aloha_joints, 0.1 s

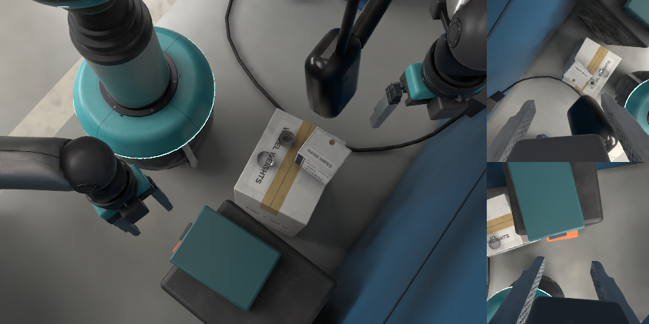R joints 92 14 -114 101 -103 59 -119, 389 53 690, 17 14 -98, 51 -86 -3, 56. L joints 2 95 3 99 95 -94 9, 317 456 839, 0 0 -100, 0 -100 0, 80. Torso joints 77. Camera 516 195 1473, -25 3 -97, 13 99 0
[0.028, 1.655, 0.054, 1.721, 1.666, -1.638, 0.154, 1.00, 1.614, 0.238, -1.989, 1.756, -1.791, 1.023, -2.071, 0.70, 0.077]

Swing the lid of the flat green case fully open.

[0.028, 1.661, 0.059, 1.720, 1.673, -1.643, 0.154, 1.00, 1.534, 0.228, -2.068, 1.745, -1.957, 0.900, -2.125, 0.70, 0.074]
